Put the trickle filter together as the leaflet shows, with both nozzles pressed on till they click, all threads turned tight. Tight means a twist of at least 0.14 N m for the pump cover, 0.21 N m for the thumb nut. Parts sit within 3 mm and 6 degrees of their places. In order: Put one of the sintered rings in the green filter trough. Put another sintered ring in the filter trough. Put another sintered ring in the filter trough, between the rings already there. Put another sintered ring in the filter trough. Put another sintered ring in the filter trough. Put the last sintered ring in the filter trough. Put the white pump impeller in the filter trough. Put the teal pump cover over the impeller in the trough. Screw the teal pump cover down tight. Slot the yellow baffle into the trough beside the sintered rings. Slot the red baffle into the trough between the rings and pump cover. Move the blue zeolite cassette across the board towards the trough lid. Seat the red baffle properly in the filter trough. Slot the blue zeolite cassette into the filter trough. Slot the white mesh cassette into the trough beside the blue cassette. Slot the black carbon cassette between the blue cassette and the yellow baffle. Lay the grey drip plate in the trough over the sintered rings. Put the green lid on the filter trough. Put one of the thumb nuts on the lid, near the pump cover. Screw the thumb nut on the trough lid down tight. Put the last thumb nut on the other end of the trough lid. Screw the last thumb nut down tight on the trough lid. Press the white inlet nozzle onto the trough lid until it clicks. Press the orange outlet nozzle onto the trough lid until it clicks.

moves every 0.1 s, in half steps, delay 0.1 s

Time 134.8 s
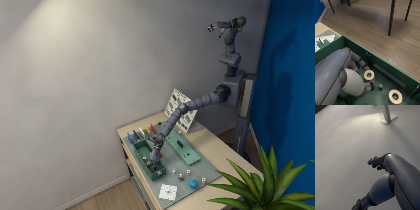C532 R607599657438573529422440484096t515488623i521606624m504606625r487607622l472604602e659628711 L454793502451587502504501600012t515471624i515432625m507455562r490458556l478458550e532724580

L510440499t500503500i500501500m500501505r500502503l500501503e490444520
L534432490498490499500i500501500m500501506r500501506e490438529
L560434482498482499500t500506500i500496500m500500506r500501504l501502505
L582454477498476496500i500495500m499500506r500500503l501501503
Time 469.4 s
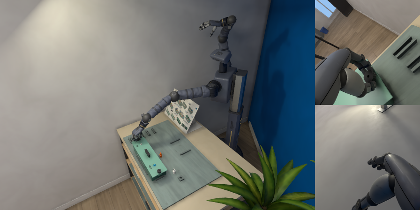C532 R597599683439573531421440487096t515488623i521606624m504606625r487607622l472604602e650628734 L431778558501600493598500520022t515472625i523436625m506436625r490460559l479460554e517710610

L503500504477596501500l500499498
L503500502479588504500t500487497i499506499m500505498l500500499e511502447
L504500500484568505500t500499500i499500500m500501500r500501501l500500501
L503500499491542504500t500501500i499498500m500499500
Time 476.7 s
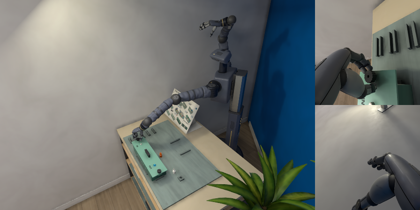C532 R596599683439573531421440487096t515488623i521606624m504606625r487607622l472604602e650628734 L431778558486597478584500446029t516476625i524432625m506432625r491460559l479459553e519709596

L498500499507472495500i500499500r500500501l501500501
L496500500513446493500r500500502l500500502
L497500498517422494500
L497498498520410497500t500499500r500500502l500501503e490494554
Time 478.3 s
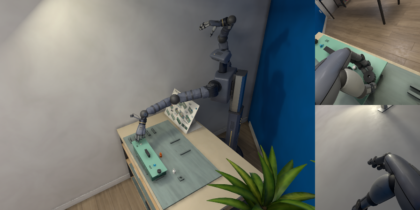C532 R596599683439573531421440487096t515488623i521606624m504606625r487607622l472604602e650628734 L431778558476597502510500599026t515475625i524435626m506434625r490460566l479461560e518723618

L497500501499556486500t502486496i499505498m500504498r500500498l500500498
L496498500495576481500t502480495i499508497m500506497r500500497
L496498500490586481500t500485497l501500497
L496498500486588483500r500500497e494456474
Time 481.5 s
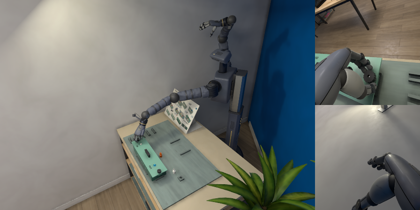C532 R596599683439573531421440487096t515488623i521606624m504606625r487607622l472604602e650628734 L431778558484599506536500593030t515476624i524431625m506431625r490460566l479461559e517719619

L502500501501460510500i500504500m500504500
L501500498502482505500t500499500i499500500m500501500
Lt501492498i499503499m500504498r500500499l500500499
L500500500t502483495i499507498m500507497r500500497l500500497
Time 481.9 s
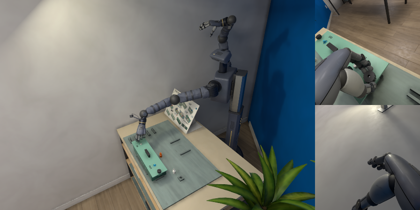C532 R596599683439573531421440487096t515488623i521606624m504606625r487607622l472604602e650628734 L432778558475597501505500600025t514474625i524435625m506434625r490460566l479461559e518723617

L500500500500500500500t503477493i499509497m500509496
L498500499498518495500t503479493i499509497r500500497l501499497
L497498498498554487500i498510497m499509497r500500497l501499498e498478512
L495498497496580482500l501499498
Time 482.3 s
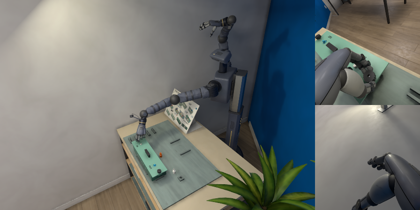C532 R596599683439573531421440487096t515488623i521606624m504606625r487607622l472604602e650628734 L432778558478598503515500599022t515472624i524436625m506435624r490460563l479460556e518721618

L495498497493588480500t502479494m500509497r500500497l500500498
L496498500487588482500l500500498e496460479
L497500501484588484500r500499497l500500498
L496500503483590486500
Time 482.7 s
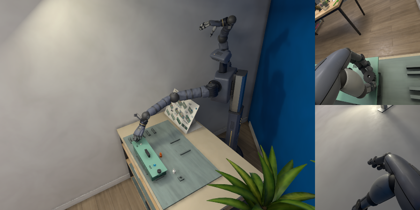C532 R597599683439573531421440487096t515488623i521606624m504606625r487607622l472604602e650628734 L431778558495600505570500571022t515473624i523436625m506435625r490460559l479460553e517713615

L498500503482592488500i499509498r500499498l500499498
L499500502482582492500e504476459
L499500502488548498500
Lr500499499l500499499
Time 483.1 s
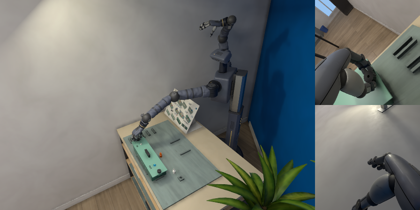C532 R597599682439573531421440487096t515488623i521606624m504606625r487607622l472604602e650628734 L431778558502600493598499519022t516473624i524436625m506435625r490459557l478459551e517708607

L500500500
hold
L500500500497510498500t501478493r499498499
L501500503492534498500
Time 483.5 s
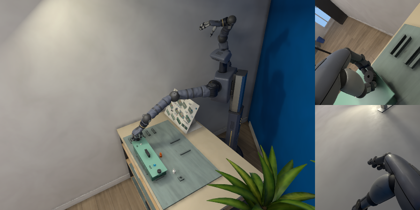C532 R597599683439573531421440487096t515488623i521606624m504606625r487607622l472604602e650628734 L431778558502600492599500516022t516473624i524436625m506436625r490458556l478458550e517708607

L501500503487556499500
L501500503484564500500
L503500502483566502500
L503502502484566505500
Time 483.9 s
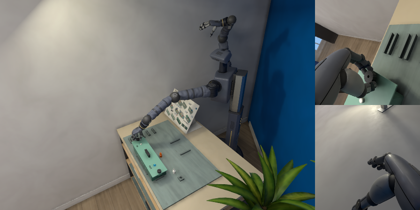C532 R597599682439573531421440487096t515488623i521606624m504606625r487607622l472604602e650628734 L431778558498599484599499483022t516473624i524436625m506436625r489457556l478458550e518708602

L503500502487560507500e508506456
L503500499494536503500
L500500500497512501500
hold
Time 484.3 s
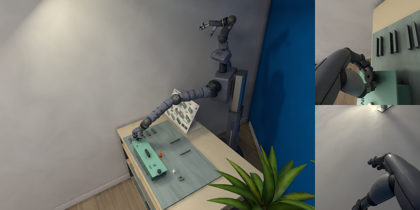C532 R597599682439573531421440487096t515488623i521606624m504606625r487607622l472604602e650628734 L431778558487597479584500446022t516473624i524436625m506435625r489457556l478458550e519709595

hold
L500500500500502500500t499486496i499506498m500505498
L500500500500504500500t500497500i500501500m500501500
Lt500501500i500499500m500499500
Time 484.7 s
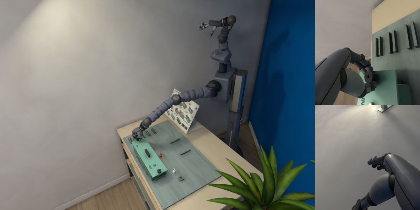C532 R596599683439573531421440487096t515488623i521606624m504606625r487607622l472604602e650628734 L431778558487597479584499446022t516473624i524436625m506435625r489457556l478458550e519710594

L500500500500494500500t500502500i500498500m500498500
L500500500504478497500t500503500i500497500m500497500
L498500499507460495500
L497500498513436493500t500501500
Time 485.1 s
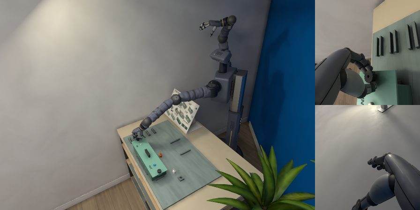C532 R596599682439573531421440487096t515488623i521606624m504606625r487607622l472604602e650628734 L431778558489597479587500451028t516475625i524433625m506433626r489457556l478458550e519709596

L497498498519416495500t499500500i500499500r500501502l500501501
L497498498522408498500m500499500r500502506l500501504e492496551
L499498497521408503500t499499500r500502504l501502507
L500498496519410506500r500502506
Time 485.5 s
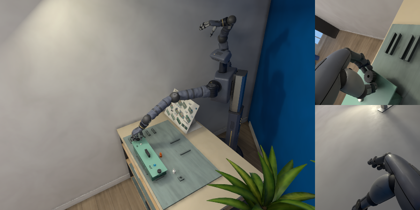C532 R596599683439573531421440487096t515488623i521606624m504606625r487607622l472604602e650628734 L431778558501599489600499504030t516477625i524431625m506431626r490458558l478459552e517708605

L502500497518410508500r500501505l500500502
L501500498518410512500r500501505l500500502
L503500499516412516500r500500502e501530535
L504500500514412517500r500500501
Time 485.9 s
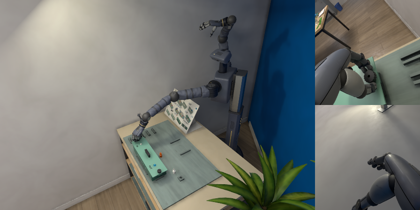C532 R596599682439573531421440487096t515488623i521606624m504606625r487607622l472604602e650628734 L431778558497600504577500564030t515476625i524431625m506431626r490460565l478460557e517713615

L504500500510412519500
L503502502507418520500t500494499i500505500m500506499l501501501
L503502502505434516500
L502500501503456511500t500499500i500505500m500506500
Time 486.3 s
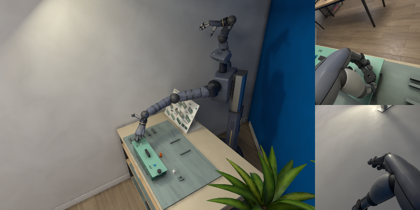C532 R597599683439573531421440487096t515488623i521606624m504606625r487607622l472604602e650628734 L431778558481598505525500597028t515475625i524432625m506432626r490460566l478460559e518721619

L503500499502478505500t501496499i499501499m500502499
Lt503488497i499504499m499505498r500500498l500500499
Lt503478494i499507498m499508496r500500497l501500497
L500500500t503477493i499509497m499510496
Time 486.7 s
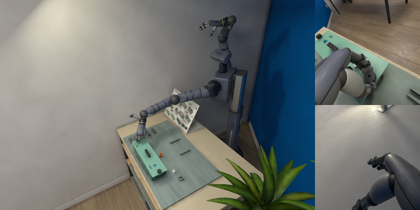C532 R596599683439573531421440487096t515488623i521606624m504606625r487607622l472604602e650628734 L432778558475597501505500600024t515473624i524435625m506434625r490460565l479461559e518723617

L498500499499512497500i498510497r500500497l501499497
L497498498499540490500m500510496r500500497e499482511
L497498498497566485500l500500498
L495498497494576483500r500500497l500500498
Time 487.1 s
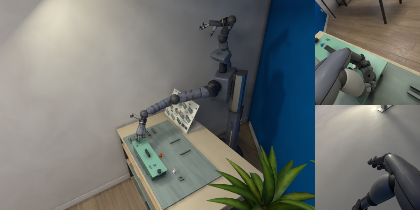C532 R597599683439573531421440487096t515488623i521606624m504606625r487607622l472604602e650628734 L432778558481598505524500597023t516472624i523435625m506435625r490460561l479460555e517720619

L494498499491578483500
L495498502490578485500t500478493m500508497r500499497l500499498e495464476
L495498502491568488500
L497500501492538493500
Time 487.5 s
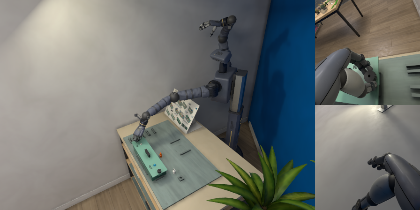C532 R597599682439573531421440486096t515488623i521606624m504606625r487607622l472604602e650628734 L431778558495600506571499570022t517473624i523435625m506436625r490460558l478460553e517713614

L499498502497512498500t498478493r500499499l500499499
hold
hold
L498500503494536494500t496478492r500499499l500499499
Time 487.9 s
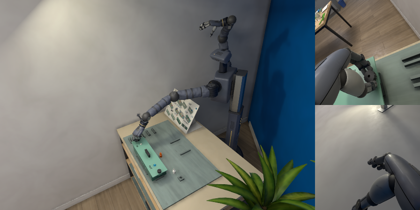C532 R596599683439573531421440487096t515488623i521606624m504606625r487607622l472604602e650628734 L431778558498600504578500563022t518473624i523435625m506437625r490459557l478459552e517713614

L498500503487566490500e501478466
L498498503490550494500
L499498502494520499500t495479493r500499499
hold
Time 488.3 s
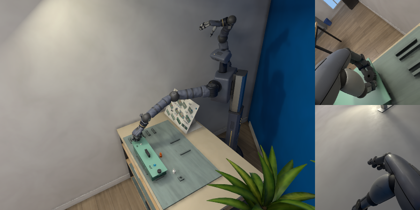C532 R597599682439573531421440486096t515488623i521606624m504606625r487607622l472604602e650628734 L431778558502600498593499536021t518472624i523435625m506437625r490458556l478458551e517710610

L499498502500502500500t493479493
hold
L499498502498506499500
L499500502492536498500
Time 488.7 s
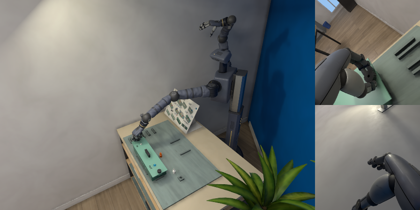C532 R596599683439573531421440487096t515488623i521606624m504606625r487607622l472604602e650628734 L431778558502600497594499535021t518472624i523435625m505437625r490457556l478458551e517709610

L498500503486562497500
L498498503489548499500
L499498502496520500500t492479493i500510497
L499500502498506499500
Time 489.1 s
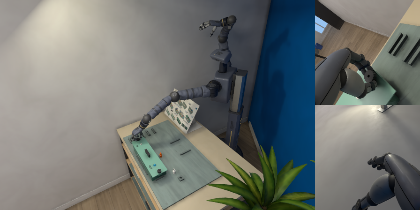C532 R597599682439573531421440486096t515488623i521606624m504606625r487607622l472604602e650628734 L431778558501599490600500506021t518472624i523435625m505437625r490457556l478458551e517708606

hold
hold
L501500503491534500500e502492480
L503500504484570500500t491479493
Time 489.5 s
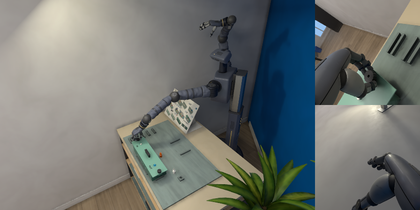C532 R597599682439573531421440487096t515488623i521606624m504606625r487607622l472604602e650628734 L431778558501599489600499505021t517472624i524435625m505437625r490457556l478458551e517709605

L504500505482584504500
L504500505483580506500
L503500504488552505500
L503500504496522503500
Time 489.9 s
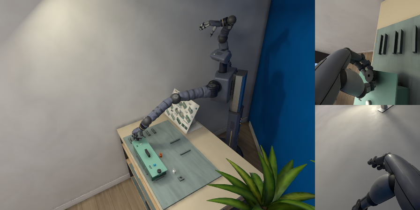C532 R596599682439573531421440486096t515488623i521606624m504606625r487607622l472604602e650628734 L431778558490597479589499454020t512471624i525434625m505438625r490457556l478458551e519709597

Lt502484495i498512497m501503498
L502498505t504484495
hold
Lt505484495
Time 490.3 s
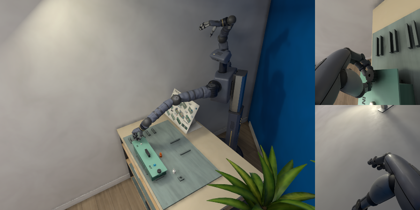C532 R596599682439573531421440486096t515488623i521606624m504606625r487607622l472604602e650628734 L431778558487597479584500446017t508468623i524434625m506439624r490457556l478458551e519710594

Lt504488497i498509498m500502499
L503500506498502499500t501496499i499503499m500501499
L505500507498504499500t499501500i500499500m500499500
L505500507t499502500i501498500m500498500
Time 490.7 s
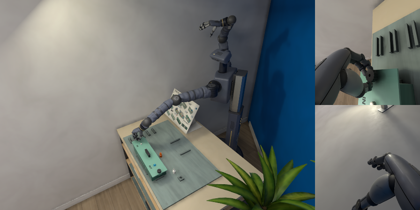C532 R596599682439573531421440486096t515488623i521606624m504606625r487607622l472604602e650628734 L431778558486597478584500446018t508469623i524434625m506439624r490457556l478458551e519710594

L504500505501494498500t500502500i501497500m500497500
L502498501504480497500t501502500i500497500
L500498500506464497500t502501500i500499500
L498500499512442495500i500501500
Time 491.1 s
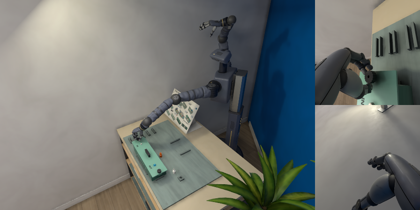C532 R596599682439573531421440487096t515488623i521606624m504606625r487607622l472604602e650628734 L431778559489597479588500452026t506474623i525430625m506435625r490457556l478458551e518708598

L498500499517426494500t502500500i500501500
L497500496519418495500e496498544
L498498495519414499500
L500498496519414503500t502499499
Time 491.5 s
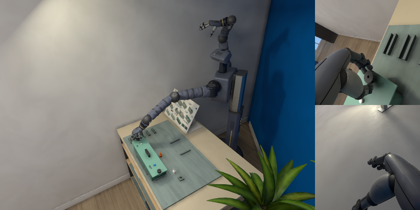C532 R596599683439573531421440487096t515488623i521606624m504606625r487607622l472604602e650628734 L432778559501599488600499497027t507474623i525431625m506434625r490457556l478458551e517708605

L502500497518418505500
L501500498512434507500t500499500
L501500498509454505500
L500500500505476503500
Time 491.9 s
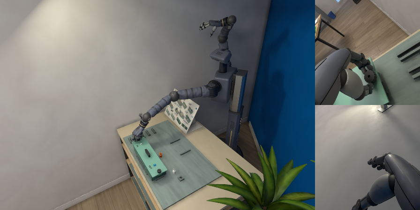C532 R596599683439573531421440487096t515488623i521606624m504606625r487607622l472604602e650628734 L432778558500600501586499551026t508474623i525431625m506434625r490457556l478458551e517711613

L500500500502490501500
hold
hold
L500500500t500498500
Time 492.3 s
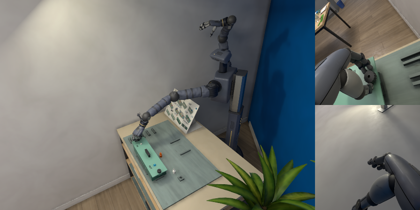C532 R596599682439573531421440487096t515488623i521606624m504606625r487607622l472604602e650628734 L432778558499600503579499561026t508474623i525431625m506434625r490457556l478458551e517713615

hold
Lt507501501i499505500m500499501r500503510l501503509
L500500500501502503500
L500500500497518501500i499505500e500484496
L501500503491548495500t502495499i500501499m500502499
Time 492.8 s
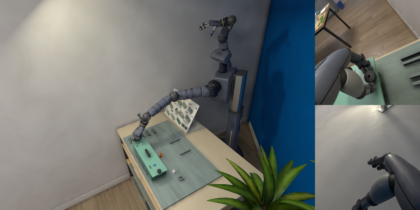C532 R596599683439573531421440487096t515488623i521606624m504606625r487607622l472604602e650628734 L431778558498600503583500556026t514475624i524435626m506433626r490460565l479461559e517712614

L501500503490552494500t501487498i499504499m500506498r500499499l500500498
L500498500492528498500t500487497r500500497l501500497
Lt499487496i499506498m500506498
Lt498486496i499508498r500500497l501499497
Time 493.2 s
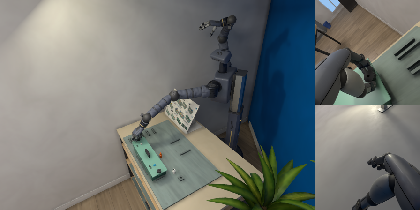C532 R597599682439573531421440487096t515488623i521606624m504606625r487607622l472604602e650628734 L432778559501600497593500536023t515472624i523434626m506435625r490460563l479461557e517709611

Lt498484495m500508497r500500497
Lt498482495i499509498r500500497l500500498
Lt497481494i499509497m500509496r500500497l500500498
L500496500l500500498
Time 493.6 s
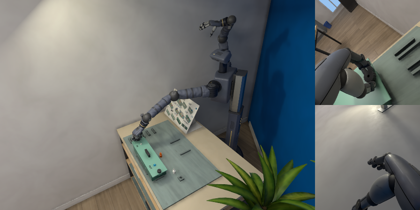C532 R596599682439573531421440487096t515488623i521606624m504606625r487607622l472604602e650628734 L432778558501600497593500536022t515472624i524435625m506435625r490460560l479460554e517709612

Lr500499498l500499498
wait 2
L502496501494528499500t496481494m499508497r499499499l500499499
L501496503489552496500
L501496503492540498500
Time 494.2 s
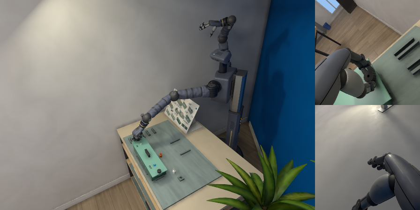C532 R596599683439573531421440487096t515488623i521606624m504606625r487607622l472604602e650628734 L432778558501600494597500524022t516472624i524434625m506435625r490459557l478459552e517709609

L500496500497516501500t492481493r500499499
hold
hold
L501496503500504500500t498487496i499508498m501505498r500499499
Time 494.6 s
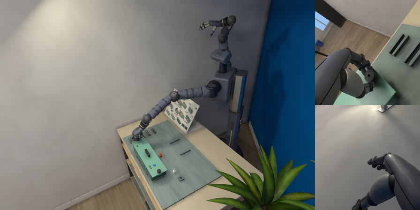C532 R596599682439573531421440486096t515488623i521606624m504606625r487607622l472604602e650628734 L432778558501600492599500512021t511471623i524434625m505436625r490458556l478458551e517708608

L501496503500506500500t500496499i500503499m500502499r499500500
L501496503500502500500t501501500i500499500m500499500r500501500
L501496503500496500500t500502500i500498500m500498500e499494502
L501498503503484499500t500503500i500497500m500497500e501494507
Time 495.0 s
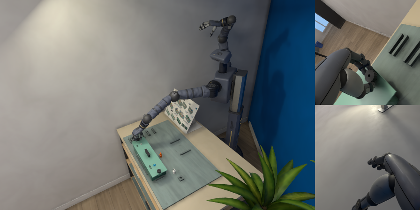C532 R596599682439573531421440486096t515488623i521606624m504606625r487607622l472604602e650628734 L432778558500600492599500511023t512472624i524433625m505436625r490458556l478458551e517708608

L500498500508468502500t500503500i500496500m500496500
L501500498513446505500t502506500i500495500m500492500r500502502l501502502
L503500495517428507500r500501506l500502505
L502500497517420510500t502503501m501496500l500501504
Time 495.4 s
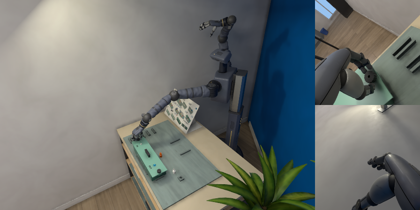C532 R597599682439573531421440487096t515488623i521606624m504606625r487607622l472604602e650628734 L431777559500600499592501540035t513478624i524428625m506428625r490460558l479460552e516710613

L504500497515420510500r500500503l500501503
L503500499510436510500t501501500r500500502l500500502
L502500501507456508500r500500502
L500500500504476505500r500500502l501500502
